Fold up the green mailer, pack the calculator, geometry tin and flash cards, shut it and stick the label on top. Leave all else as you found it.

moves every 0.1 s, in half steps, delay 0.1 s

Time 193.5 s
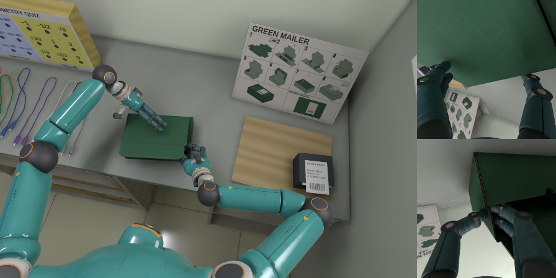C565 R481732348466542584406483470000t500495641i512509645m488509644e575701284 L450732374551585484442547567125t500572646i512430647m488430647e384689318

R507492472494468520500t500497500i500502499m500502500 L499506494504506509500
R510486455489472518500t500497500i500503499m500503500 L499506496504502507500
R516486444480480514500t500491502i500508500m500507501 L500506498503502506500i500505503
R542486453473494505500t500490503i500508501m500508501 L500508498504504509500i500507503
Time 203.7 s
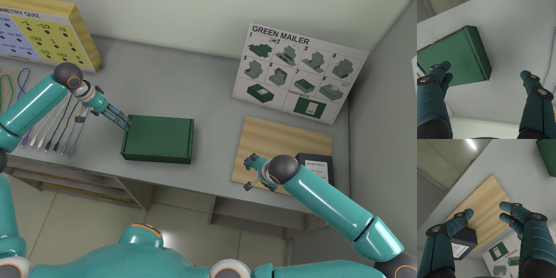C565 R542718319495596528439474575046t500468645i512531646m488531646e590648243 L415718365522598499411521541125t500572646i512430647m488430647e355678310

R585498485506536509500e492490428 L440492485500478502500
R585498485508536509500 L476498494
R585500485508536509500
R584500483507538507500 L502502502
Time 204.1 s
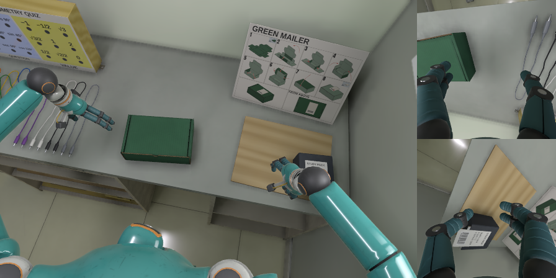C565 R560718315497594534464467587047t500467645i512531646m488532646e588645226 L402716362521598503405520526125t500572646i512430647m488430647e345677303

R582498484507538507500
R584498483508536509500
R584498483508536509500e490500467
R582500484507536507500e493502473
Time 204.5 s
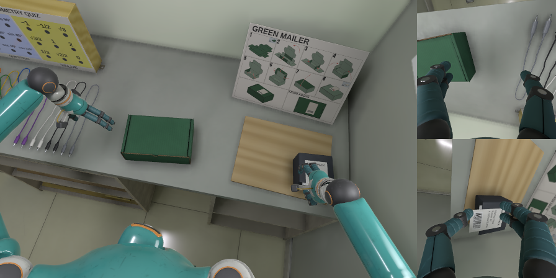C565 R578718312500592540491461592047t500467645i512531646m488532646e585643216 L402717362521598503406519526125t500572646i512430647m488430647e345677303

R555500489505524505500
R522500496
hold
hold
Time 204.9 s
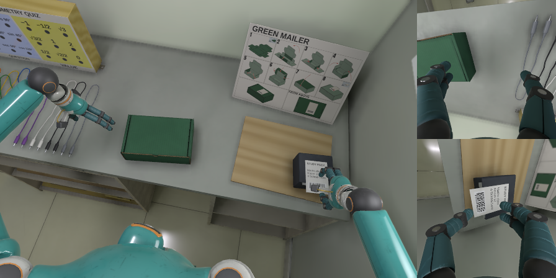C565 R590718310504590542509457590047t500467645i512531646m488532646e584643212 L402717362521598503406519526125t500572646i512430647m488430647e345676303

hold
hold
hold
L500498502
hold
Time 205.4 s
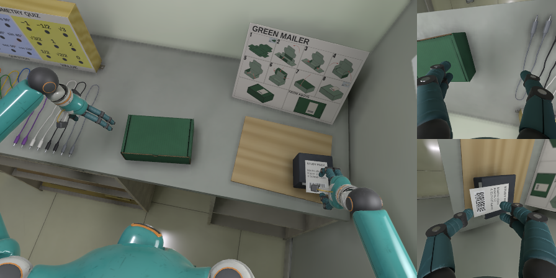C565 R590718310504591542509458590047t500467645i512531646m488532646e584643212 L402717362521598503406519526125t500572646i512430647m488430647e345676303

hold
hold
R502534498
R504566497
R503568506
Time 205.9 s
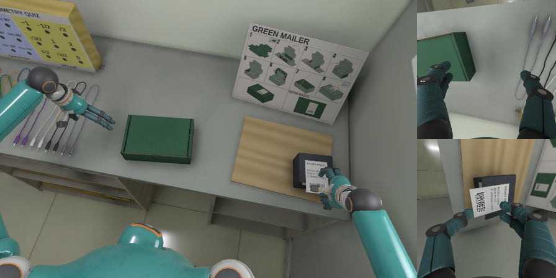C565 R590721310504591542509458590047t500467645i512531646m488532646e584643213 L402716362521598503406519526125t500572646i512430647m488430647e346676304

R503552516
R503532526
R504514530t500504500i500496500m500496500
R502498522t500512500i500489500m500489500
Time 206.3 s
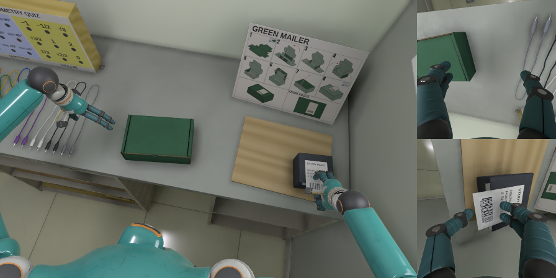C565 R591733313503591542508458590047t500467645i512531646m488532646e587644221 L402716362521598503406519526125t500572646i512430647m488430647e346676304

R500490512i500489500m500489500
R501486504t500512500i500489500m500489500 L500500498
R500486498t500512500i500489500m500489500
R499486496t500501500i500495500m500495500
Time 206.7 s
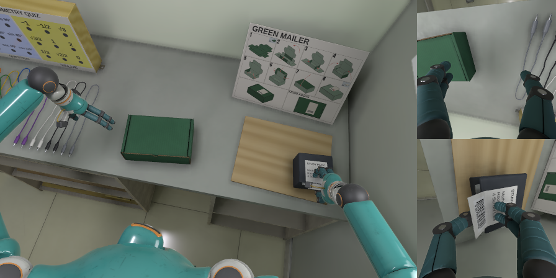C565 R591731316504591542509458590024t500479645i512520646m488521646e587645223 L402716362521598503406519526125t500572646i512430647m488430647e346676303

R499488496t500504498i500497499m500497499
R499490494t500507497i500495498m500495498
R499490494t500503500i500497500m500497500
R499492496t500502501i500497501m500497501
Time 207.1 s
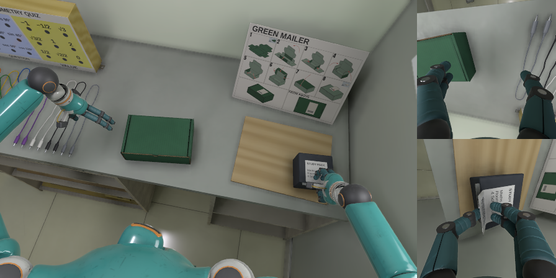C565 R591729315504590542508457590010t500486644i512514646m488514646e587644221 L402716362521598503406519526125t500572646i512430647m488430647e346676303

R500492498t500501502i500498501m500498501
R500494498t500503501i500496501m500496501
R500496500t500504500i500495500m500496500
R500496502t500505500i500495500m500495500
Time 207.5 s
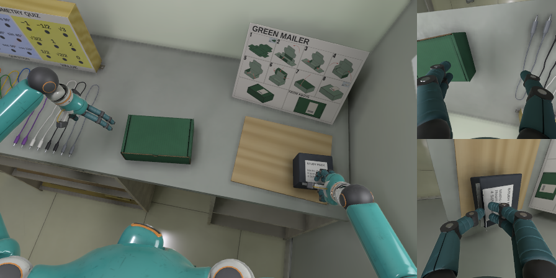C565 R591727314504591542509458590004t500489646i512510647m488511647e586644220 L402716362521598503406519526125t500572646i512430647m488430647e346676303

R500494502t500501500i500499500m500499500
R501494504t500503499i500497499m500497499
R501494506t500507496i500495497m500495497
R502488510t500508496i500493497m500494497
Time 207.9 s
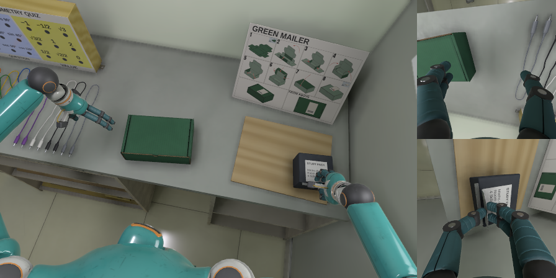C565 R591726315504590542508457590000t500492646i512507647m488508647e586644220 L402716362521598503406519526125t500572646i512430647m488430647e346676303

R501476518
R503464528t500508497m500494498e507510513
R503456536e508512519
R504448540
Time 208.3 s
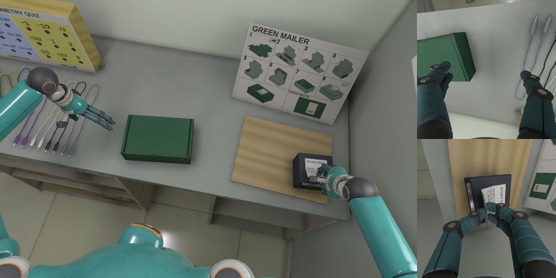C565 R591721319504591542509458590000t500493645i512506646m488507646e587645221 L402716362521598503406519526125t500572646i512430647m488430647e346676303

R502442542
R502434542
R503436536
R502460522
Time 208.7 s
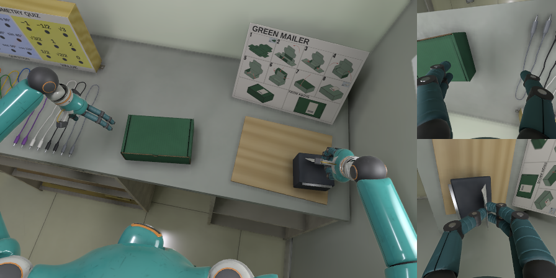C565 R592706329504591542509458590000t500493645i512506646m488507646e589646229 L402716362521598503406519526125t500572646i512430647m488430647e345676304

hold
R500500500
hold
hold
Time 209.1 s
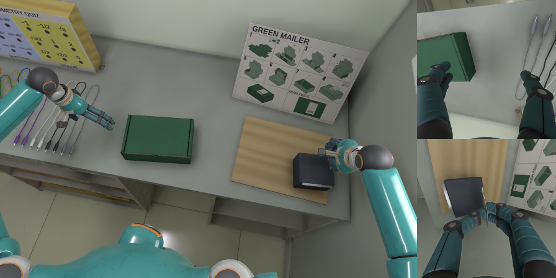C565 R592703330504591542509458590000t500493645i512506646m488507646e589646230 L402716362521598503406519526125t500572646i512430647m488430647e346677304

hold
R502500500
hold
R502500500
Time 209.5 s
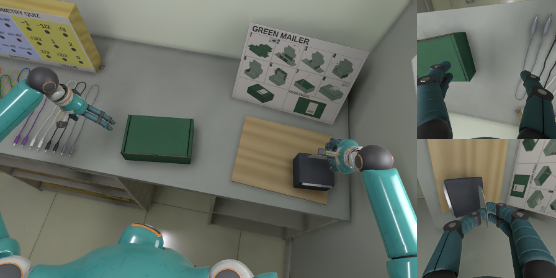C565 R592703330504591542509457590000t500493645i512506646m488507646e589646230 L402716362521598503406519526125t500572646i512430647m488430647e346677304

hold
hold
R458502512498498500500
R415504523496498501500
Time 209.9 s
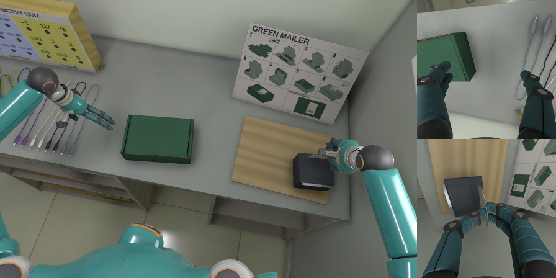C565 R593703330504591542509457590000t500493645i512506646m488507646e589646229 L402716362521598503406519526125t500572646i512430647m488430647e346677304

R396504529
R396502529498500500500
R397504526496498503500
R399504528
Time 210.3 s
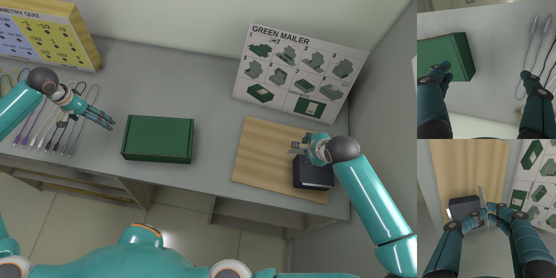C565 R572703336504591541508459591000t500493645i512506646m488507646e590647238 L402716362521598503406519526125t500572646i512430647m488430647e346677304

R399504528
R399502526498500500500
R399502526496498501500e486508582
R399504528
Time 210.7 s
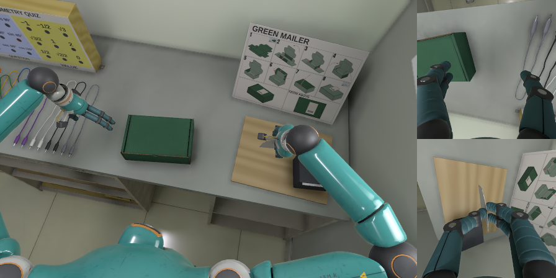C565 R550704341503592540508460591000t500493645i512506646m488507646e589650253 L402716362521598503406519526125t500572646i512430647m488430647e346676304

R398502528498498500500
R399504526
R399502526498500500500
R399502526e448500588
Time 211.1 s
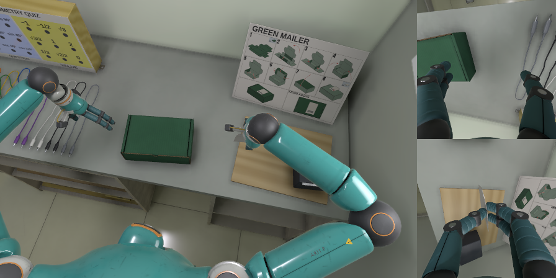C565 R528704347503592539507461592000t500493645i512506646m488507646e583651273 L402716362521598503406519526125t500572646i512430647m488430647e345677304

R399502528500498500500
R399502528
R399506528
R399502528500498502500
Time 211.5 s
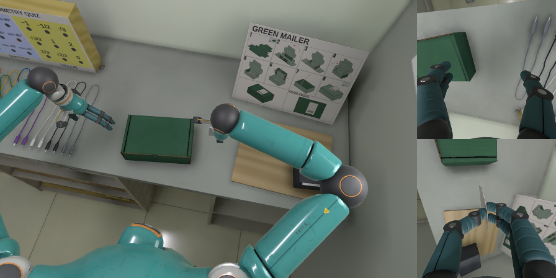C565 R506704352503592539506461592000t500493645i512506646m488507646e570652292 L402716362521598503406519526125t500572646i512430647m488430647e346676303

R401502525
R401502525e415498557
R399502528502498500500e410496552
R399502528e409500546
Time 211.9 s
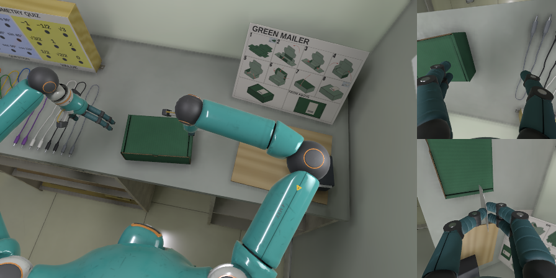C565 R481705359502592539506461592000t500493645i512506646m488507646e548653309 L402716362521598503406519526125t500572646i512430647m488430647e346676304

R399502526504498499500e408504538
R407500524508498500500e412502529
R442500515
hold
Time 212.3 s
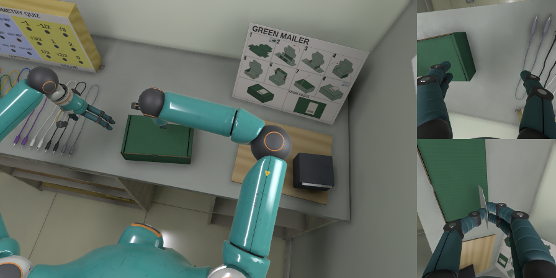C565 R462705364502591542504458591000t500493645i512506646m488507646e533653315 L402716362521598503406519526125t500572646i512430647m488430647e346676303

R500500502
hold
R500502500
R500514500
